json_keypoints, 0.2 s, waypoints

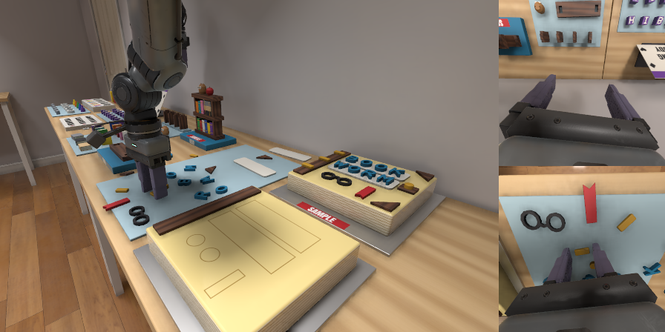R 151 -272 24, 0 0 -100, -34 94 0, 41. L 429 405 267, 0 0 -100, 0 100 0, 94. Base. Camera 89 -811 287, 45 80 -39, 87 -50 -1
{"right": {"points": [151.5, -271.6, 144.4, 161.6, -300.5, 24.4, 141.1, -243.6, 24.3]}, "left": {"points": [429.3, 405.1, 387.1, 429.3, 462.1, 267.1, 429.3, 348.1, 267.0]}, "base": [0.0, 0.0, 0.000]}

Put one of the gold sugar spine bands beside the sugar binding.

{"right": {"points": [152.2, -272.8, 139.4, 160.0, -293.6, 19.3, 144.6, -250.8, 19.5]}, "left": {"points": [429.5, 404.9, 387.2, 429.5, 462.0, 267.2, 429.5, 348.0, 267.2]}}
